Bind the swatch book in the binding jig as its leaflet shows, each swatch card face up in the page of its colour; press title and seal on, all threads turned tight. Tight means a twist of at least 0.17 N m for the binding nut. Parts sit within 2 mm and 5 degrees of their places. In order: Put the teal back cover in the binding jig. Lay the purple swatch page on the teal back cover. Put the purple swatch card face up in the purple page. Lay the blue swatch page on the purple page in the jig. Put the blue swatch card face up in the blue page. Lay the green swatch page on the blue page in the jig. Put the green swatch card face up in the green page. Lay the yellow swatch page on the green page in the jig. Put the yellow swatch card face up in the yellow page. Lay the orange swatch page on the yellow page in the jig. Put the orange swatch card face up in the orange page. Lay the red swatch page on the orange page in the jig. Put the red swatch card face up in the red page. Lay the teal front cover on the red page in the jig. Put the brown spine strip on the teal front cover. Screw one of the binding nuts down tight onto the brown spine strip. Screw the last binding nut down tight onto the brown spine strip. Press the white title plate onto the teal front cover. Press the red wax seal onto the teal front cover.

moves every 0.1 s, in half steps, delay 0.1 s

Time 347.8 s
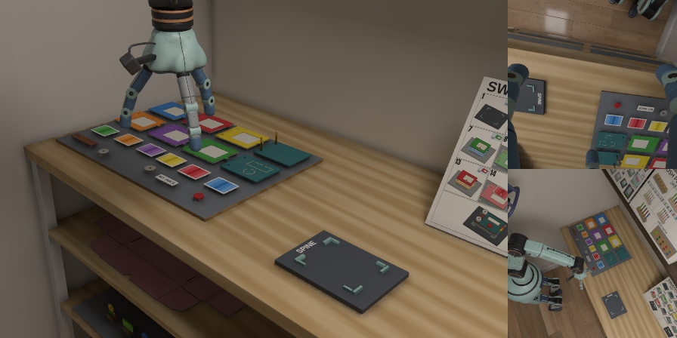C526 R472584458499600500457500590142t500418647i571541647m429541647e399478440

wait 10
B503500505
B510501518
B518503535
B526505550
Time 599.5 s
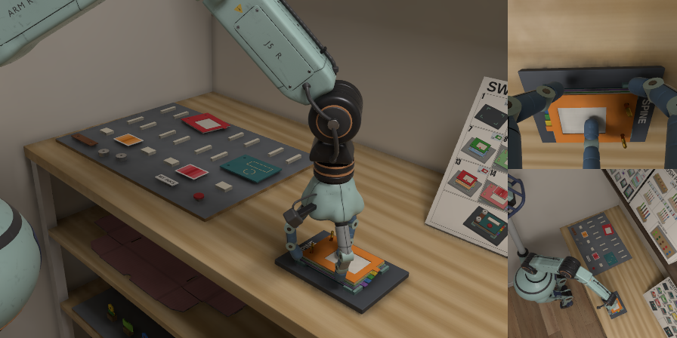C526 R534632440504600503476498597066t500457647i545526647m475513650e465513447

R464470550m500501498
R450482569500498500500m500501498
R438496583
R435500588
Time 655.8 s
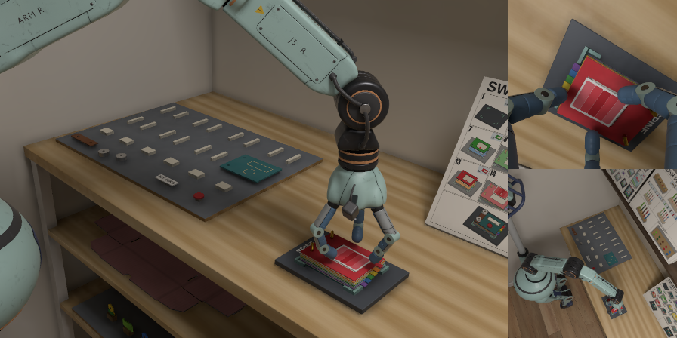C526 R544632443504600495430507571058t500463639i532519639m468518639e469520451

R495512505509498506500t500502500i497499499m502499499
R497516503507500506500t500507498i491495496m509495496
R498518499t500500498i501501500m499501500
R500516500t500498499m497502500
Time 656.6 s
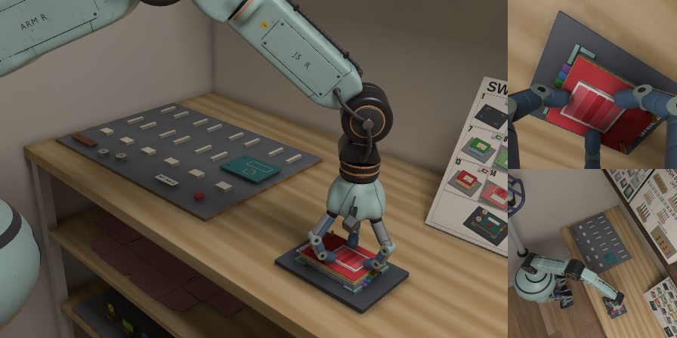C526 R543636444500600500429500571052t500465637i529517637m472517636e471524449

Rt500499500m494503503
Rt500502499i498499497m501499498
R500508500t500504497i500499500m499500500
R500510500t500503498i498499500m503498499
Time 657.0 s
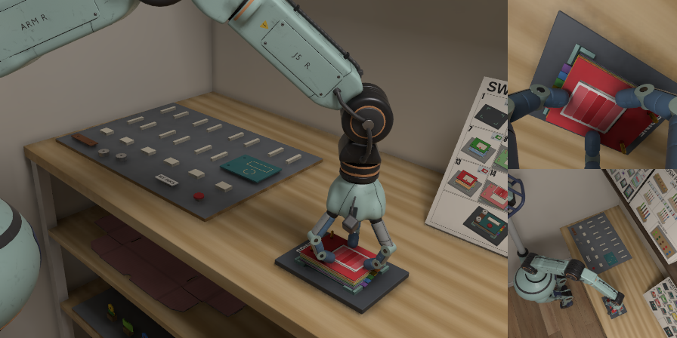C526 R543636443500600500429500571054t500465636i530517635m470517636e471524449

Rt500502499m502499500
Ri499500501m502499500
hold
hold
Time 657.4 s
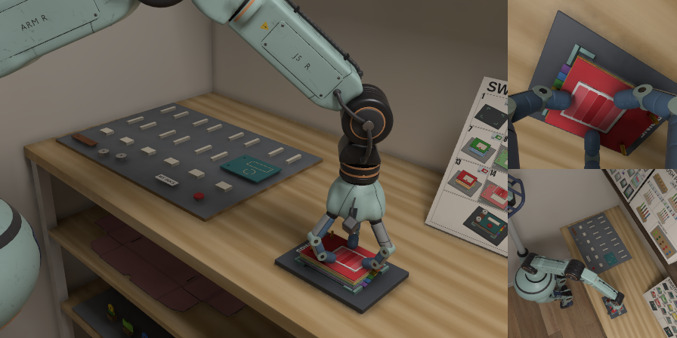C526 R543636444500600500429500571049t500468634i529516635m472516635e472524449

Ri499500500m501500499
Rt500501499
R500500500500500500500
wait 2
Rm501499500
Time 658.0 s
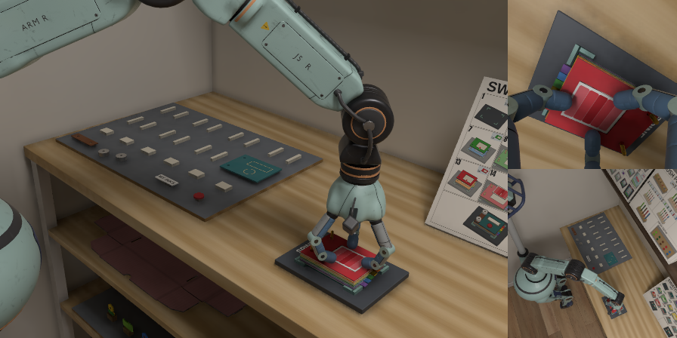C526 R543636444499600500429500571048t500468634i528516635m472516634e472524449

hold
R502502501i499500500
R502504499
R501506498
R501506498498498499500i500499500
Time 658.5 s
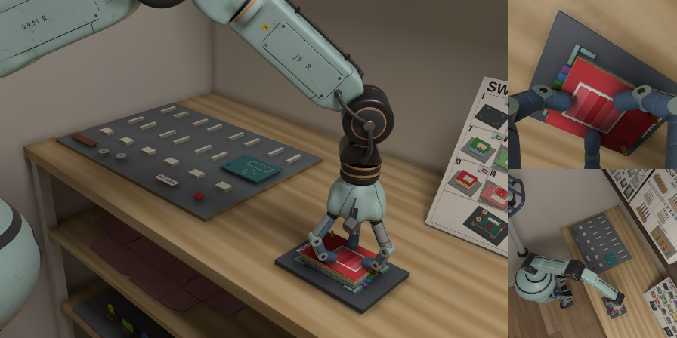C526 R543636443499600500429500571047t500469633i527516634m473515634e472524449

Ri500499500m500500499
hold
Rt500501499i499499499m501500499
R500504500m501500499
hold
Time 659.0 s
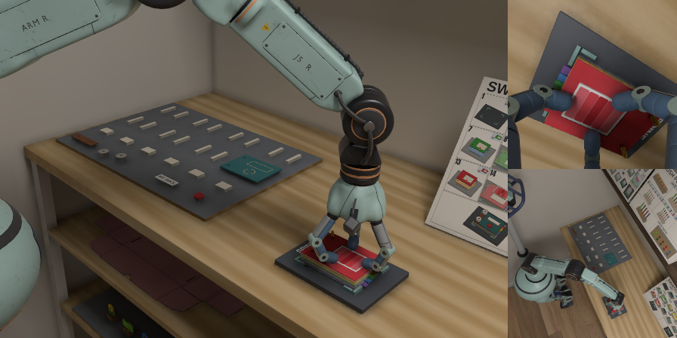C526 R543637443499600499429501570045t500469633i526515633m474515633e472524449

Rt500499502i502501502m498501502
Rt500497503i504503504m495503504
Rt500496503i505503505m495503505
Rt500496502i506503505m494503505
Rt500496502i506503505m494503505
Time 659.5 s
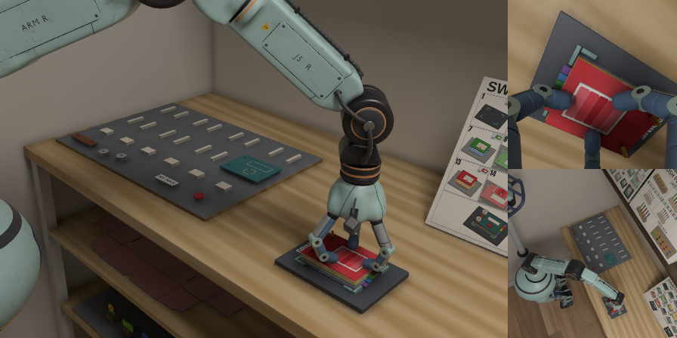C526 R543636443500600499429501570048t500467635i527516634m473516634e472524449

Rt500498501i507504505m493504505
Ri507504504
Rt500501500i508504504m493504504
Rm492504504
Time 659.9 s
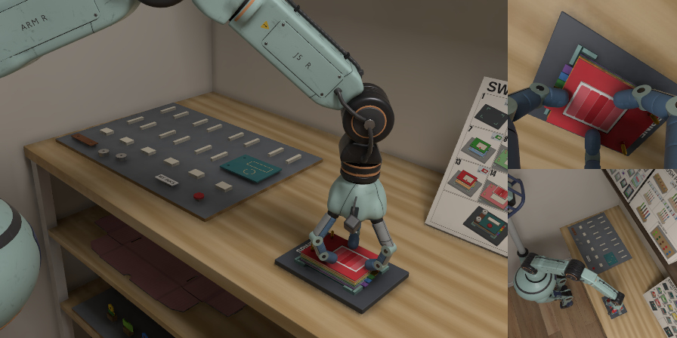C526 R543636443500600499429500570052t500464637i528517637m471517636e472524449

R500508500i508504504
R500506500i508504503m491504504
R498500501t500499500i508504502
R498492501t500499501i508503502
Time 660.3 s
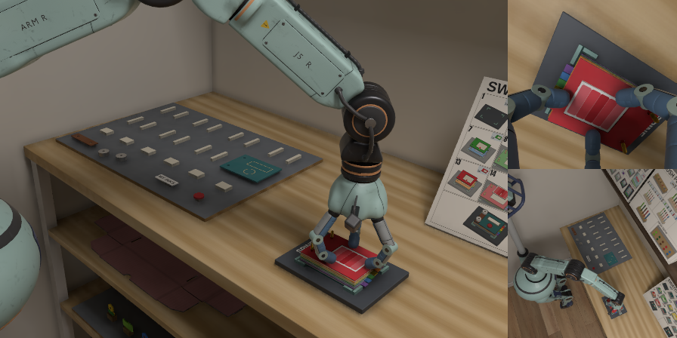C526 R543635443500600499429500570056t500465637i531519638m469518638e472524449

R500486500i505502501
R500484500i497498499m499501499
R500490500i494497498m504498497
Rm506497497
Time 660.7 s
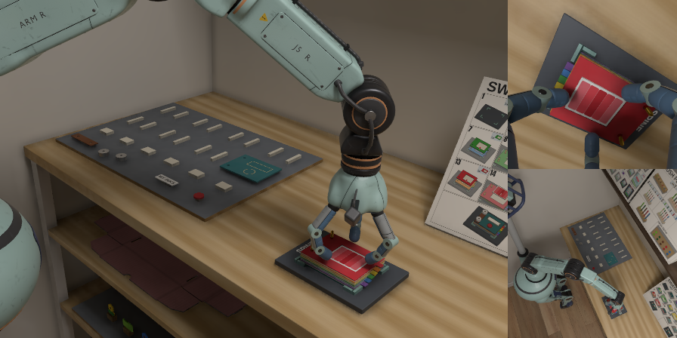C526 R543632443500600499429501570064t500464638i536520639m463521640e471522449

hold
Rt500499500
Rt500499501
Rt500499500
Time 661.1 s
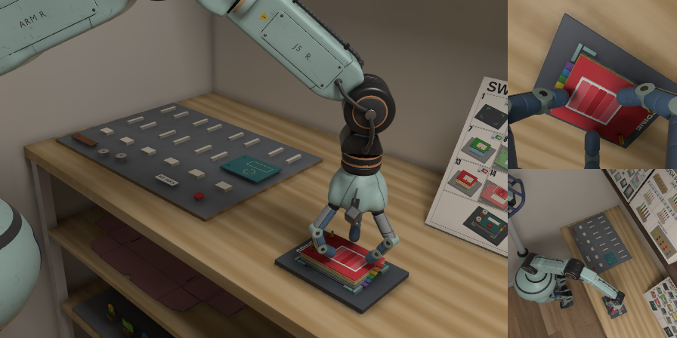C526 R543632443500600499429501570057t500464638i532518638m468518638e470522449

hold
Rm494503504
Rm492505504
Rt500501500m490506503
Rm490506503
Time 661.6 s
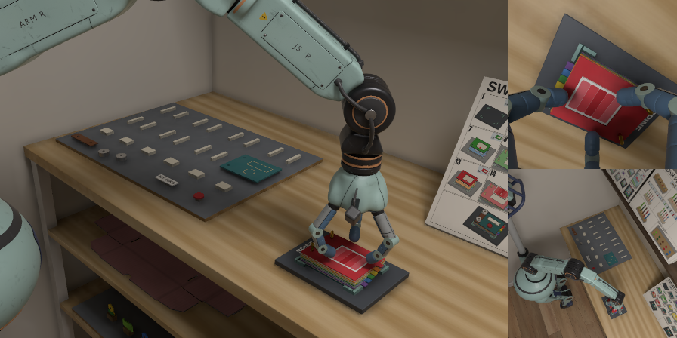C526 R543632443500600499429501570060t500463638i532518638m464520640e470522449

Rm492505502
Rm493504502
Rm494504502
Rm494503502
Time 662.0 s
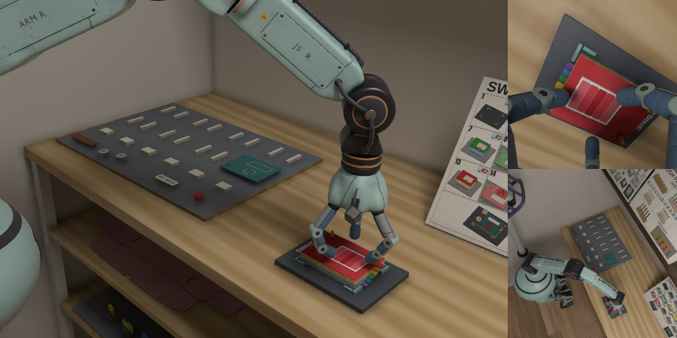C526 R543632443500600499429501570067t500464638i532518638m454526643e470522449

Rm494503502
Rm494503502
Rm494504501
Rm494504501
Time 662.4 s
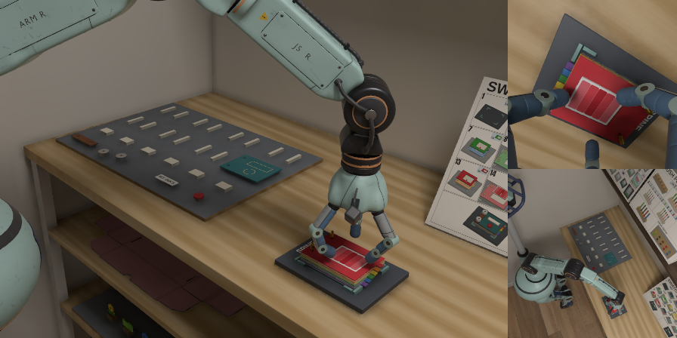C526 R543632443500600499429501570073t500464638i532518638m447530646e470522449

Rm494504500
R499490502m494504500
R497474503500502500500m494503500
R488468522502504499500m494503500
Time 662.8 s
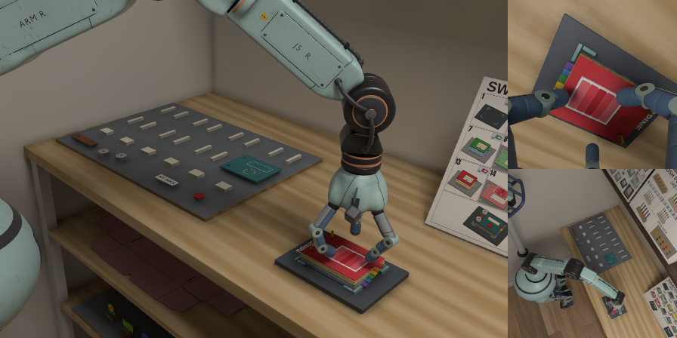C526 R543631443500600499429501570079t500464638i532518638m440535646e470521449

R475474547502508499500m494503500
R460484572502512501500m494503499
R451494588502514501500m494504499
R449500596502516499500m494504498
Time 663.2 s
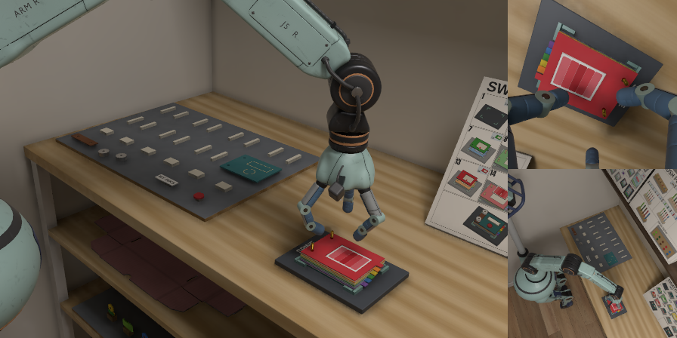C526 R537626453500600500433500574084t500464638i532518638m432539646e466514454

R449502596502516499500m494504498
R448504594502516501500m494503498
R447506595502516501500
R447506595502516501500m498501499
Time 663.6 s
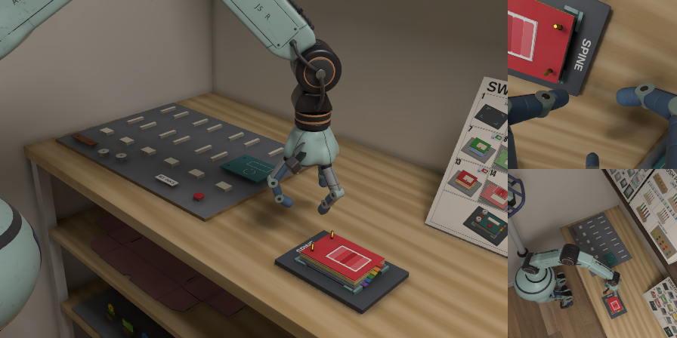C526 R526626474501600501443500582090t500464638i532518638m425543644e459508464

R447508595504516499500
R449510596504516499500
R450512594502516501500
R448512594502514501500
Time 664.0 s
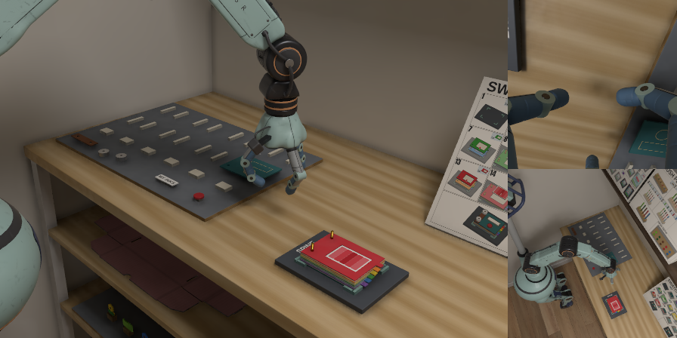C526 R514628495503600502453499588091t500464638i532518638m423544643e453505474

R447512595504514499500
R451512590504514499500
R455510581502514499500
R463508567502512501500
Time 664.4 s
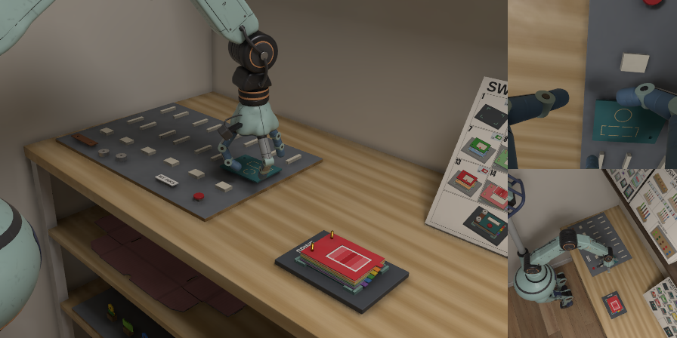C526 R502631515504600503464499593091t500464638i532518638m423544643e448505484

R472506550502508501500
R483504531502504501500
R492502512502502501500
hold
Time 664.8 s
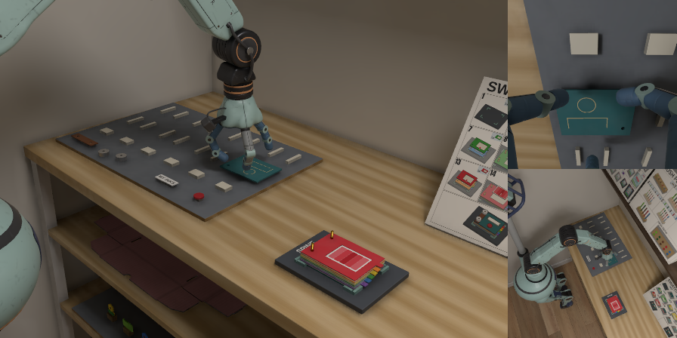C526 R496632526504600503470498595091t500464638i532518638m423544643e445506490

hold
hold
hold
R500516500500498500500
R500532500
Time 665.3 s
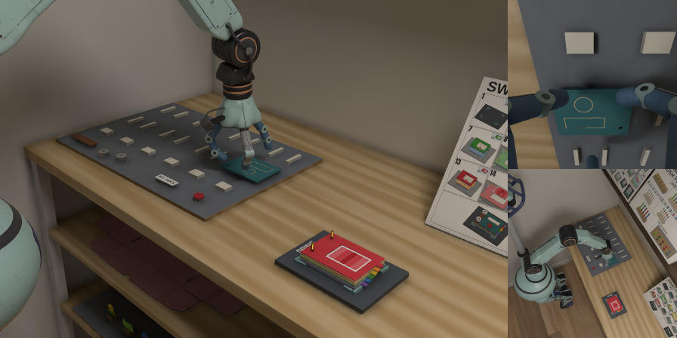C526 R496632527504600504470498595091t500464638i532518638m423544643e445506490

R500536500498498499500
R500532500
R500522500500498500500
R500512500
